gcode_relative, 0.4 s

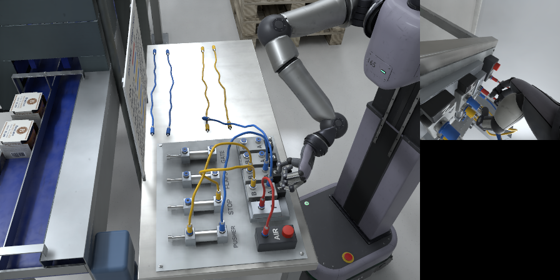R 476 95 88, 83 -37 -43, 37 92 -8, 14, tips 14 21 91, 14 58 91, 5 37 62, -8 34 55. Base. Camera 892 588 893, -29 -62 -73, -91 42 -1

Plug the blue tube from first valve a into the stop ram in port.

G91 G1 X5.0 Y25.8 Z39.3 A4.2 B3.7 C-3.7 S13.7
